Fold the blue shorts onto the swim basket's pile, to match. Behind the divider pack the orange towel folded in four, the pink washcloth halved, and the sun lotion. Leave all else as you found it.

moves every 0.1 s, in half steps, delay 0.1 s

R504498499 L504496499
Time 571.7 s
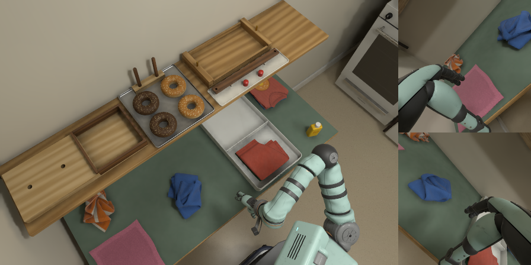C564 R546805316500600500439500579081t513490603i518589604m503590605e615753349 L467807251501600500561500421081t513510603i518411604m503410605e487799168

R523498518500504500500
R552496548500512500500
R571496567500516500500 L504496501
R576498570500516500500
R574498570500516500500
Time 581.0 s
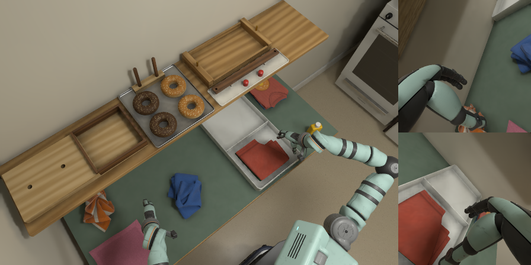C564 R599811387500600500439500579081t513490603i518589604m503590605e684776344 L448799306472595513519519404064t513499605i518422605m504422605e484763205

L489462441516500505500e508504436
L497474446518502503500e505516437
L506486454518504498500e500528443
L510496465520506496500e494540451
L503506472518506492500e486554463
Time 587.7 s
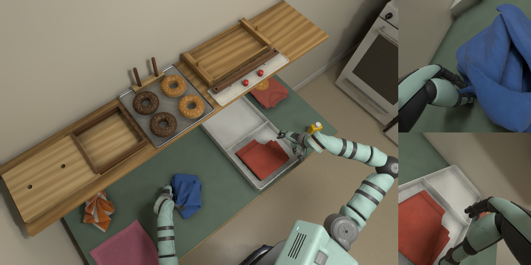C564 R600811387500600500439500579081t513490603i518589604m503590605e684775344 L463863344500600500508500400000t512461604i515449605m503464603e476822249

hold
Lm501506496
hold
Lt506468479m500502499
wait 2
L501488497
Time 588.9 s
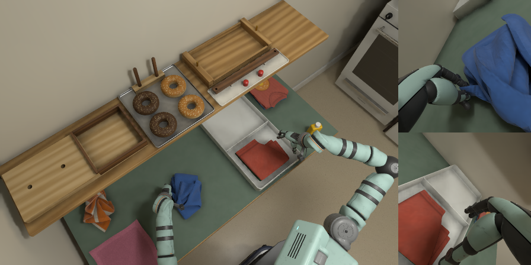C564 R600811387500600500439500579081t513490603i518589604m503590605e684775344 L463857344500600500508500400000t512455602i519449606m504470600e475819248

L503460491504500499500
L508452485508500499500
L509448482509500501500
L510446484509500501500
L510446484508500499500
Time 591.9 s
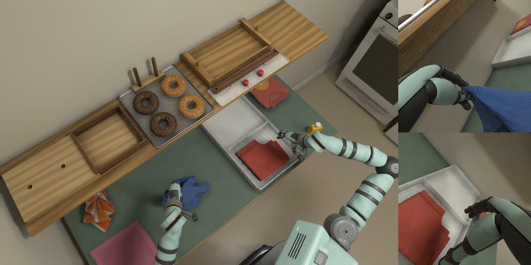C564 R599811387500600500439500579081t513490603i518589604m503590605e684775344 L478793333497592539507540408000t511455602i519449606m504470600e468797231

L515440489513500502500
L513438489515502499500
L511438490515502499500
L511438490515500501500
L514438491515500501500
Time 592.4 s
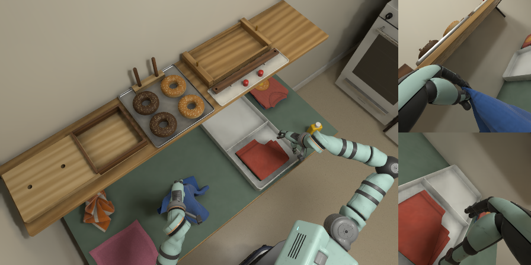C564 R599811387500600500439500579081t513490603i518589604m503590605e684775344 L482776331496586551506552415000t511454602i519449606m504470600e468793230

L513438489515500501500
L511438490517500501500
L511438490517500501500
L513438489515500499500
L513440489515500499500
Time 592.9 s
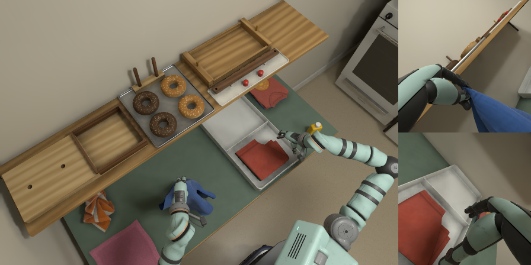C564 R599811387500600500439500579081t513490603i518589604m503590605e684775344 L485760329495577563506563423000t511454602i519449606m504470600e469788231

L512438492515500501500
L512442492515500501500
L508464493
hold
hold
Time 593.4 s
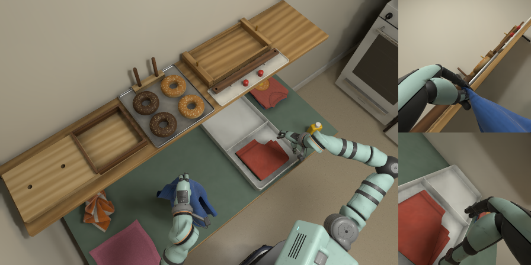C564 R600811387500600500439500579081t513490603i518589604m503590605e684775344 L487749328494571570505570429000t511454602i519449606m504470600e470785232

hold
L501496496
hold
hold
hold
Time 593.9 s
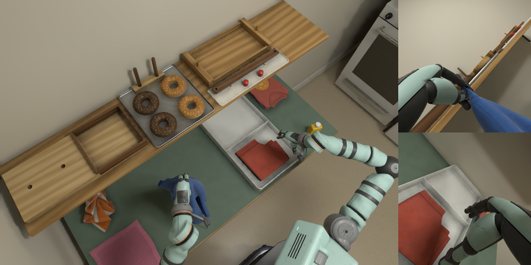C564 R599811387500600500439500579081t513490603i518589604m503590605e684775344 L487749328494571570505570429000t511454602i519449606m504470600e470785232

hold
hold
hold
hold
hold
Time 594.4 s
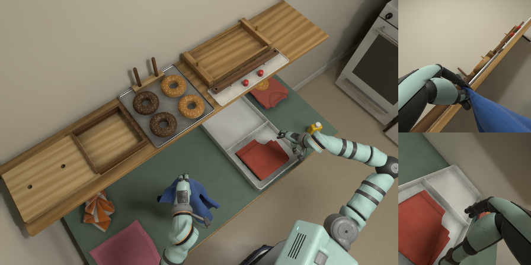C564 R599811387500600500439500579081t513490603i518589604m503590605e684775344 L487749328494571570505570429000t511454602i519449606m504470600e470785232

hold
hold
hold
hold
hold
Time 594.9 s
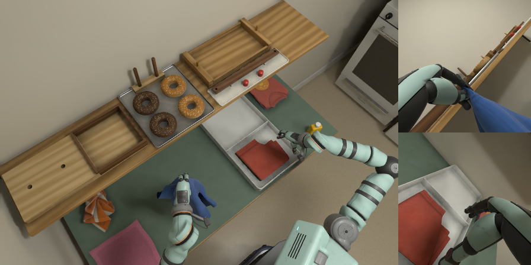C564 R599811387500600500439500579081t513490603i518589604m503590605e684775344 L487749328494571570505570429000t511454602i519449606m504470600e470785232

hold
hold
hold
hold
hold
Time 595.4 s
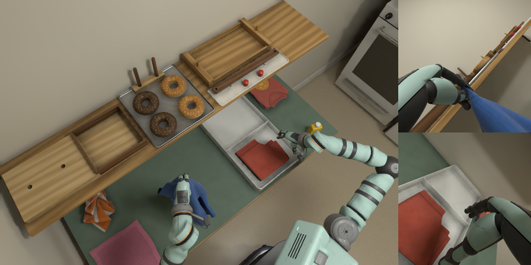C564 R599811387500600500439500579081t513490603i518589604m503590605e684775344 L487749328494571570505570429000t511454602i519449606m504470600e470785232

hold
hold
hold
hold
hold
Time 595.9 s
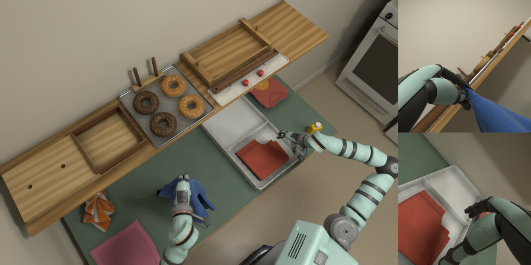C564 R599811387500600500439500579081t513490603i518589604m503590605e684775344 L487749328494571570505570429000t511454602i519449606m504470600e470785232

hold
hold
hold
hold
hold
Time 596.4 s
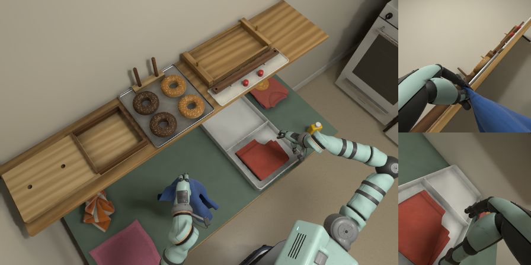C564 R599811387500600500439500579081t513490603i518589604m503590605e684775344 L487749328494571570505570429000t511454602i519449606m504470600e470785232

hold
hold
hold
hold
hold
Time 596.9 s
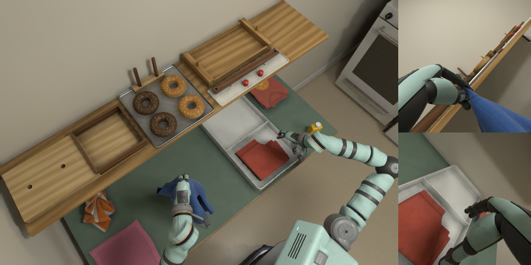C564 R599811387500600500439500579081t513490603i518589604m503590605e684775344 L487749328494571570505570429000t511454602i519449606m504470600e470785232

hold
hold
hold
hold
hold
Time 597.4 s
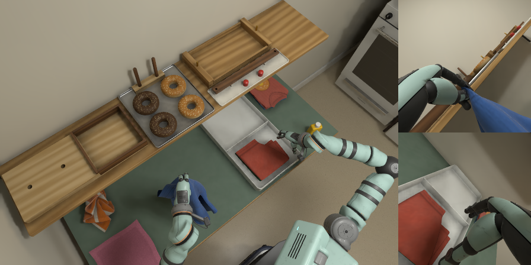C564 R599811387500600500439500579081t513490603i518589604m503590605e684775344 L487749328494571570505570429000t511454602i519449606m504470600e470785232

hold
hold
hold
hold
hold
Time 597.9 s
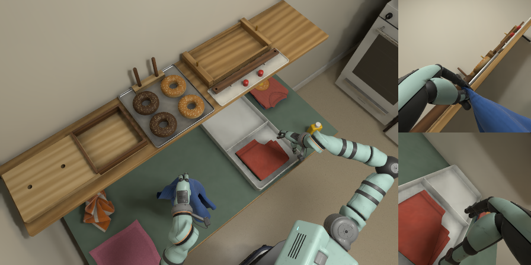C564 R599811387500600500439500579081t513490603i518589604m503590605e684775344 L487749328494571570505570429000t511454602i519449606m504470600e470785232

hold
hold
hold
hold
hold
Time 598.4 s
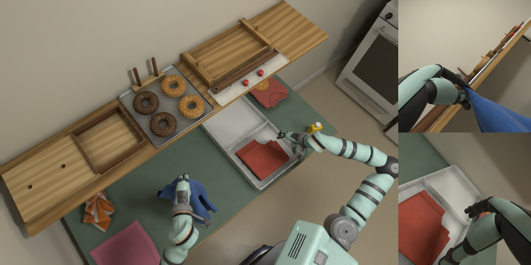C564 R599811387500600500439500579081t513490603i518589604m503590605e684775344 L487749328494571570505570429000t511454602i519449606m504470600e470785232

hold
hold
hold
hold
L505500503502508499500
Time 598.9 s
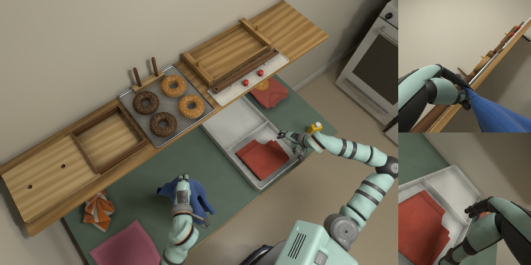C564 R599811387500600500439500579081t513490603i518589604m503590605e684775344 L487749328494571570505570429000t511454602i519449606m504470600e470785232

L511502509504516499500
L514504510504520499500
L512504511502520499500
L512502511502520499500
L514502510504520499500
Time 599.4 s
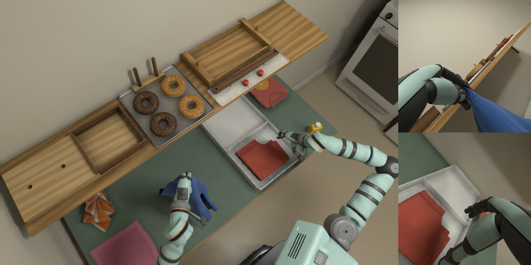C564 R599811387500600500439500579081t513490603i518589604m503590605e684775344 L490750332507569572493572431000t511454602i519449606m504470600e470789236

L514504510504522499500
L512504511502520499500
L514504510502520499500
L514504510501520497500
L512504511501520497500
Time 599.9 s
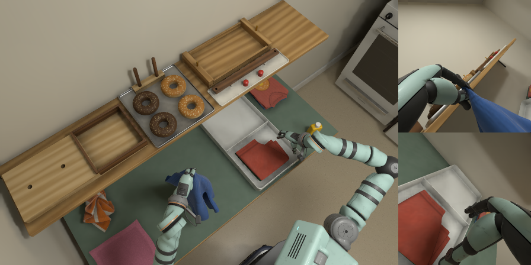C564 R599811387500600500439500579081t513490603i518589604m503590605e684775344 L494752335522568570481573435000t511454602i519450606m504470600e471794242

L512502511504520499500
L514502510504520499500
L515504512502520499500
L514502510502520499500
L514502510502520499500
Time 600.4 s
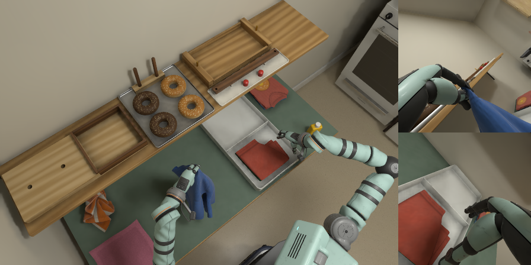C564 R599811387500600500439500579081t513490603i518589604m503590605e684775344 L498754339536566566470575441000t511454602i519450606m504470600e473797250

L512504511502520499500
L512504511504520499500
L512504511504520499500
L512504511502518499500
L513502513501518497500
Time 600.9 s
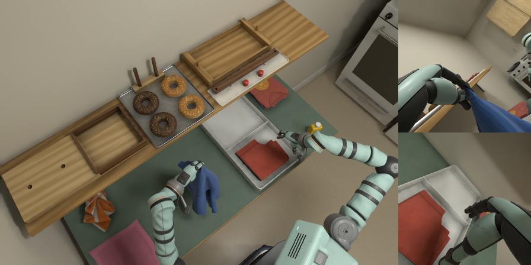C564 R599811387500600500439500579081t513490603i518589604m503590605e684775344 L501756343548564560461577449000t511454602i519451606m504470600e477799257

L514502510501520497500
L514504510502520499500
L512504511502520499500
L512502511502520499500
L514502510504520499500
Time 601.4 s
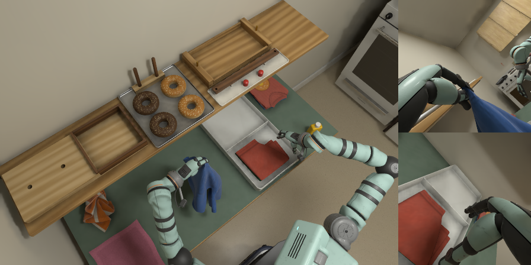C564 R600811387500600500439500579081t513490603i518589604m503590605e684775344 L505758347560563550452578460000t510454602i519451606m504470600e483797267

L514502510504520499500
L512502511502518499500e535484535
L508500504e523492526
L504498499500502500500
hold
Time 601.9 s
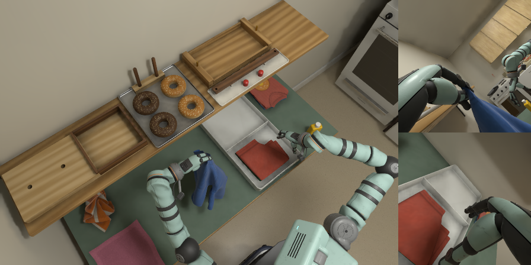C564 R600811387500600500439500579081t513490603i518589604m503590605e684776344 L508759350566561543448579467000t510454602i519451606m504470600e489795273

L497500492
L494514481499500503500
L489528468497500505500e488538489
L486534463497498505500
L486534463497498503500
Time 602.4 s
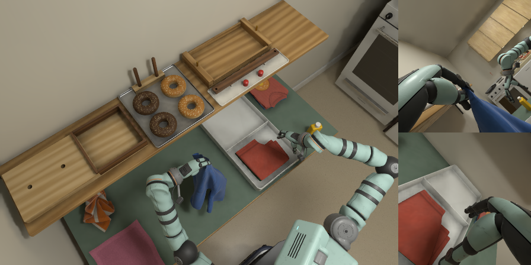C564 R600811387500600500439500579081t513490603i518589604m503590605e684776344 L506765345564564543446577466000t510454602i519451606m504470600e486802270

L486534463497500503500
L486534463497500503500
L486534465496498506500
L486534465
L486536465497500503500
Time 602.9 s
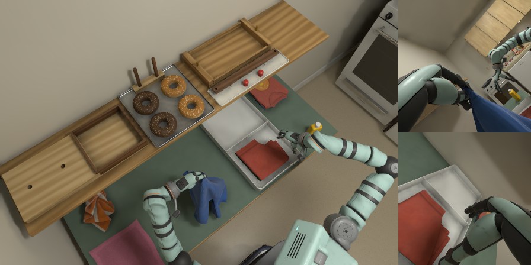C564 R600811387500600500439500579081t513490603i518589604m503590605e684776344 L502775335561567542444574463000t510454602i519451606m504470600e480812262

L486536465496500506500
L486534465496500506500
L488534464497500503500
L488534464497498503500
L486534465497498505500
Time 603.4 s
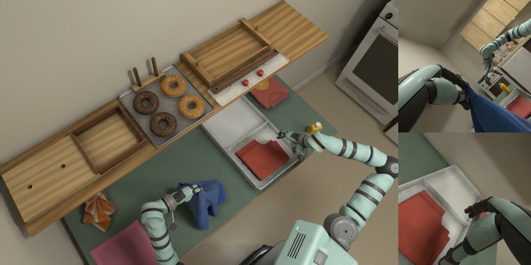C564 R599811387500600500439500579081t513490603i518589604m503590605e684776344 L498786326557571541442570459000t510454602i519451606m504470600e477821252

L486534465497500505500
L486534465496500506500
L486536465496500506500
L486536465497500503500
L486534465497500503500
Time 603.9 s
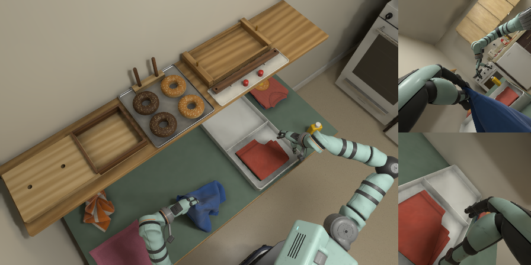C564 R599811387500600500439500579081t513490603i518589604m503590605e684776344 L494797317554575539439567457000t510454602i519451606m504470600e475827242

L486534465496498506500
L489534466496498506500
L489534466497500505500
L486536465497500505500
L486536465495498504500
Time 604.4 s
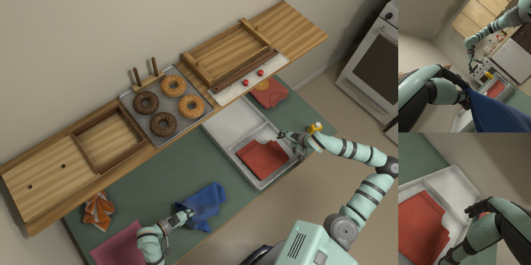C564 R599811387500600500439500579081t513490603i518589604m503590605e684776344 L491807307549578538437562454000t510453602i519451606m504470600e474833231

L487534466495498504500e505520471
L489534466497500505500
L489534466497500505500
L489532468497500505500
L493518479
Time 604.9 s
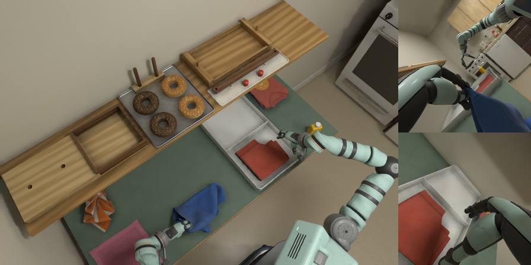C564 R599811387500600500439500579081t513490603i518589604m503590605e684776344 L487818298546581536435558451000t510453602i519451606m504470600e476838221

L497502492498500501500
hold
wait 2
L501498497
hold
hold
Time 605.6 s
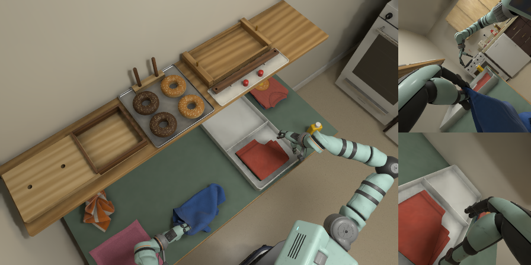C564 R599811387500600500439500579081t513490603i518589604m503590605e684776344 L486819297546582535435558451000t510453602i519451606m504470600e476838220

hold
L503496497 B501500500
L504496494 B502500500
L506498492 B504500500
L508498487 B507500500
L510496484 B509500500
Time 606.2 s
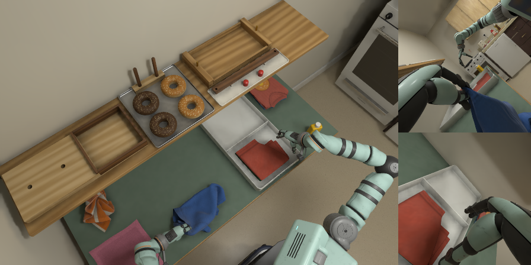C564 R598810388500600500439500579081t513490603i518589604m503590605e683776346 L487818297545582536435558451000t510453602i519451606m504470600e475839220

L511498484 B510500500
L515498480 B511500500
L518496477 B512500500
L519496475 B513500500
L519496475 B515500500
